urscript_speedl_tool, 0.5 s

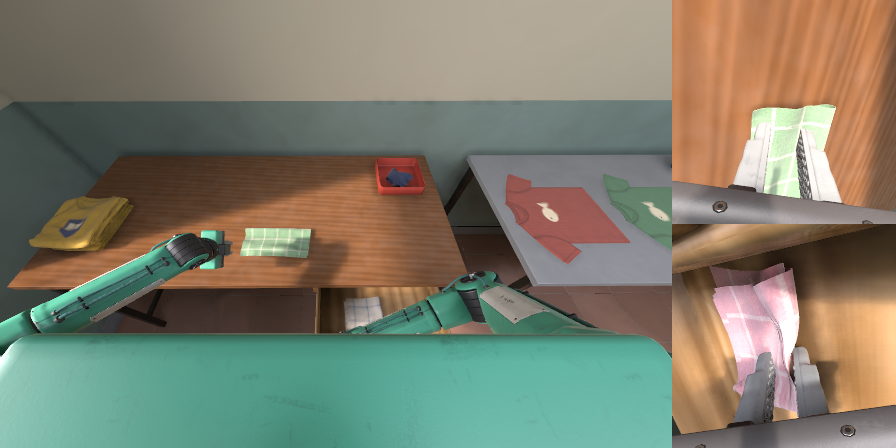R 168 848 75, 67 74 -1, -74 67 1, 16. L -365 673 380, 0 85 53, 0 -53 85, 22. Base. Head 0 54. Camera 1538, 0 81 58, 100 0 0

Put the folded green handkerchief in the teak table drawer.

speedl(in_tool([0.038, 0.020, -0.017, 0.00, 0.00, 0.00]), a=5) # right
rq_move(218) # right
speedl(in_tool([0.000, 0.000, 0.000, 0.00, 0.00, 0.00]), a=5) # left
rq_move(204) # left
set_base([0.000, 0.000, 0.000])
set_head([0.00, 0.00])
